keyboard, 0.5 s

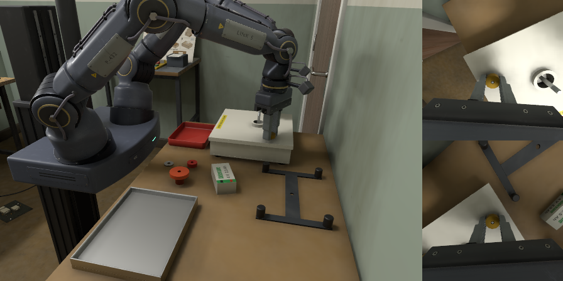R 164 322 734, 0 100 -1, -66 -1 -75, 25. L 206 324 913, 0 100 0, -66 0 -75, 25. Base. Camera 1254, 0 43 90, 100 -1 0

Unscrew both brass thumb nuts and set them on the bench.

R> q60 x25 L> q60 x25
